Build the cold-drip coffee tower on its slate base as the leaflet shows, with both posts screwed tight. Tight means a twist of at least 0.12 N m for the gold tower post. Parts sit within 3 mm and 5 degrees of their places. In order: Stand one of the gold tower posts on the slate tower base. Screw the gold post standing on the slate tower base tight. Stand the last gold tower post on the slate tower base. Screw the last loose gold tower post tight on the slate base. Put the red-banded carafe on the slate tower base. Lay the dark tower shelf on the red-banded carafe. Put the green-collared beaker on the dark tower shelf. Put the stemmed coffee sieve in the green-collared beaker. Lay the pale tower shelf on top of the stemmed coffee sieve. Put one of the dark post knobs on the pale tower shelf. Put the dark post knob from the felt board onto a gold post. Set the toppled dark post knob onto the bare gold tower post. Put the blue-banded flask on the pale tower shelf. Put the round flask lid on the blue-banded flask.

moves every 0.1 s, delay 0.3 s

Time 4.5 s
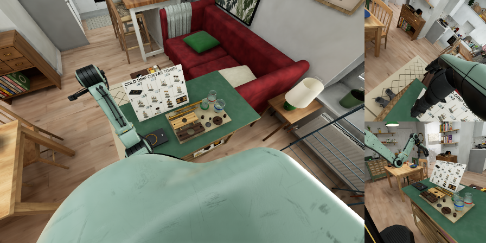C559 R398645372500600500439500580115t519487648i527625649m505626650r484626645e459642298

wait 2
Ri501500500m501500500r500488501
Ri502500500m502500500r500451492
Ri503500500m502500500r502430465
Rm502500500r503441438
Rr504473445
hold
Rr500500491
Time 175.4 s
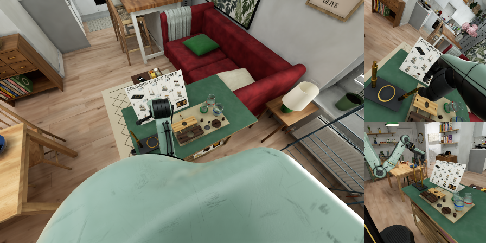C559 R467662355500600500462500592009t519536649i521576650m508553589r487548580e493662265

R502516499
R502518498
R501517498
R500516499
R500515500
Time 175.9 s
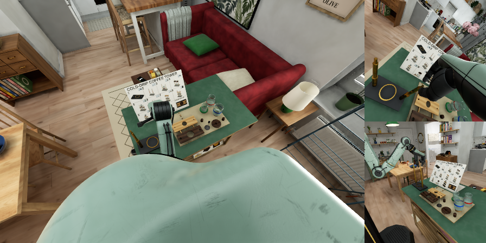C559 R468668355500600500462500593009t519536649i521576650m508553589r487548580e494663261

R500514500
R500512500
R500507500
hold
hold
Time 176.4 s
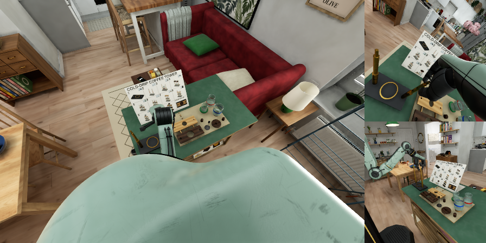C559 R468676355500600500462500593009t519536649i521576650m508553589r487548580e495663256

Rt500505500i500498500
Rt500507500i500496501
hold
Rt500506500i501495500
Rt500500499i501493499
Ri501493499
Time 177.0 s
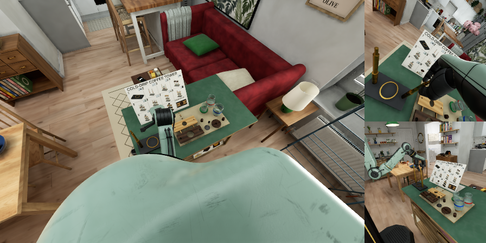C559 R468677355500600500462500593004t519540649i521574651m508553589r487548580e495663256

Rt501506498i501495498r500500499
Rt501512497i501492497m500500497r500500497
Rt501515496i501490496m500500496r500500496
Rt501512497i501492497r500500496
Ri501491497m500500496r500500496
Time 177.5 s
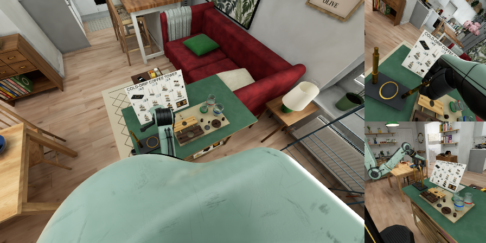C559 R468677355500600500462500593002t519540649i522570651m508553589r487548580e495663256

Rt501507499i501494499m500500496r500500497
Rm500500496r500500497
Rm500500496r500501497
Rt501507498i501493498
hold
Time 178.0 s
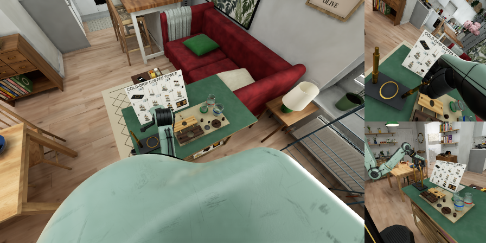C559 R468677355500600500462500593000t519543649i521571650m508553583r487548574e495663256

Rm500500499r500501499
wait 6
Rt501507498m500500502r500500501
Rt500496500i501504500m500500503r500499503
Rt498495500i502505500m500500504
Rt494497500i506503500m500500503r500500503
Rt489502500i509498500m500500503r500500503
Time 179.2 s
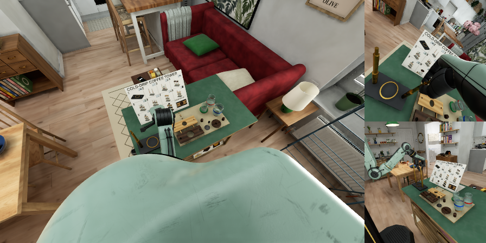C559 R468677355500600500462500593001t519542649i521571651m508553580r487550571e495663256

Rt488507500i510494500
Rt492508500i507493500m500500502r500500502
Rt501509500i501492499
Rt509511499i496489497m500500501r500500501
Rt512513498i494487496m500500501r500500501
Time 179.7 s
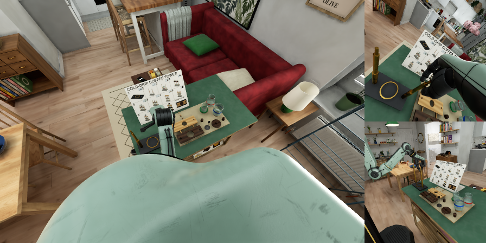C559 R468677355500600500462500593000t506542649i533570651m508553585r487549575e495663256

Rt512508499i496493498
Rm500500501r500500501
Rt512507498i496494497
Rt512509498
Rt513510496i496492496
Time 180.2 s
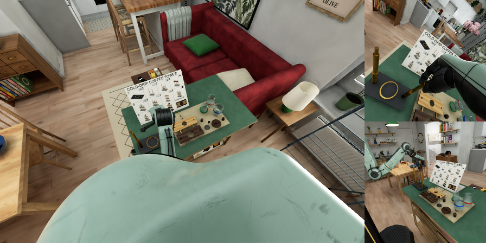C559 R468677355500600500462500593000t509547649i530564650m508553586r487550577e494663256

Ri496491496m500500501
Rt512513495
Ri498489496
Rt509515495
Rt503499500i498503500
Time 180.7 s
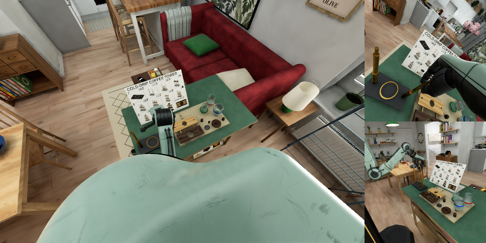C559 R468677355500600500462500593000t515543649i525568650m508553587r487550577e495663256

Rt502496500i499506500r500500501
Ri499506500
Rt497498500i503503500
Rt491501500i509499500
Rt487505500i512495500
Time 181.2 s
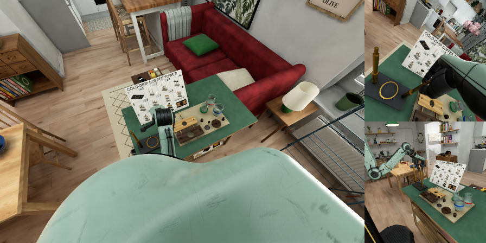C559 R468677355500600500462500593004t519540649i521573650m508553588r487549578e495663256

Rt488507500i510493500
Rt496509499i504492499
Rt505511499i497490498
Rt511513499i494487497
Rt513508500i495492498
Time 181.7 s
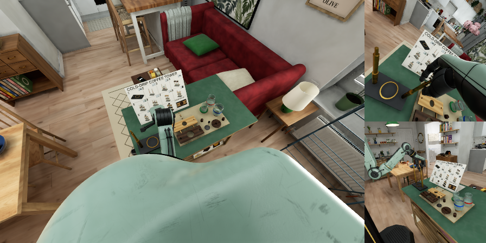C559 R468677355500600500462500593000t505543650i534569651m508553588r487550578e495663256

Rt512507499
Rt512508498i497494497
Rt513508498i497493497
Rt513510497i496493496
Rt513511496i496492496
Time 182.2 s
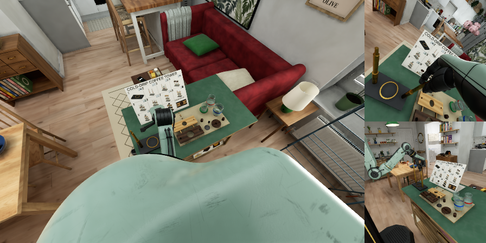C559 R468677355500600500462500593000t509547650i530564651m508553588r487550578e495663256

Rt513512496i496491496
Ri497489496
Rt511514495
Rt504500499i498502500
Rt503498499i499504500
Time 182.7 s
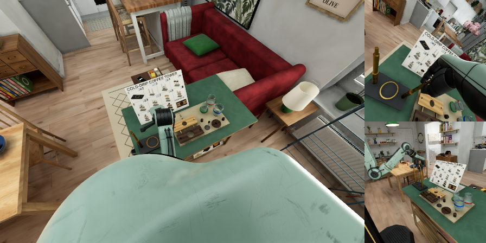C559 R468677355500600500462500593000t514543649i525568650m508553588r487550578e495663256

Rt502496500i499506500
Rt499497500i501504500
Rt493499500i507501500
Rt488504500i511497500
Rt487507500i511493500
